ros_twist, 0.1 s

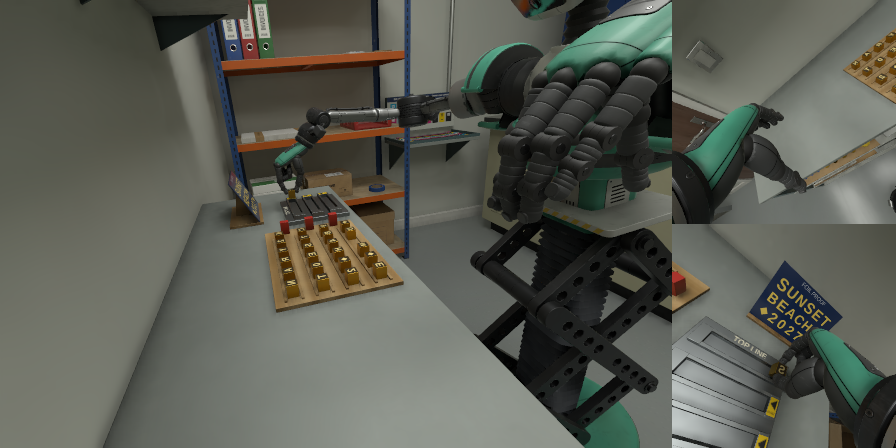R 593 -390 59, 1 -1 -100, 100 5 1, 6, tips 16 32 124, 16 61 125, 6 45 63, -11 43 56, -22 42 51. L 402 359 235, 0 0 -100, -100 0 0, 96, tips 15 12 123, 21 -106 124, 4 -106 125, -12 -107 122, -28 -104 102. Camera 623 563 317, -15 -91 -37, -98 19 -8

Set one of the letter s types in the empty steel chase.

right_twist: {linear: {x: 0.002, y: -0.006, z: -0.041}, angular: {x: 0.00, y: 0.00, z: 0.00}}
right_gripper: {position: 0.000}
right_thumb: {thumb_x: 0.000, thumb_y: 0.000, thumb_z: 0.000}
right_index: {index_x: 0.000, index_y: 0.000, index_z: 0.000}
right_middle: {middle_x: 0.000, middle_y: 0.000, middle_z: 0.000}
right_ring: {ring_x: 0.000, ring_y: 0.000, ring_z: 0.000}
right_little: {little_x: 0.000, little_y: 0.000, little_z: 0.000}
left_twist: {linear: {x: 0.000, y: 0.000, z: 0.000}, angular: {x: 0.00, y: 0.00, z: 0.00}}
left_gripper: {position: 0.096}
left_thumb: {thumb_x: 0.000, thumb_y: 0.000, thumb_z: 0.000}
left_index: {index_x: 0.000, index_y: 0.000, index_z: 0.000}
left_middle: {middle_x: 0.000, middle_y: 0.000, middle_z: 0.000}
left_ring: {ring_x: 0.000, ring_y: 0.000, ring_z: 0.000}
left_little: {little_x: 0.000, little_y: 0.000, little_z: 0.000}
